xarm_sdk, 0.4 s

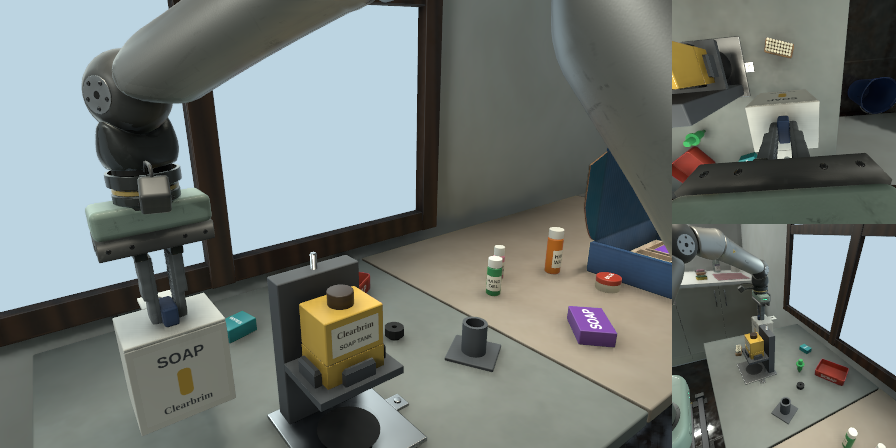R 513 274 181, 0 0 -100, 0 100 0, 15. Camera 38 348 413, 81 -50 -31, -54 -84 -4
arm.set_servo_cartesian([513.1, 273.5, 180.7, 179.9, 0.0, -179.9])
arm.set_gripper_position(118)

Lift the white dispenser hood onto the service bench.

arm.set_servo_cartesian([512.2, 273.1, 125.6, 179.9, 0.0, -179.9])
arm.set_gripper_position(66)
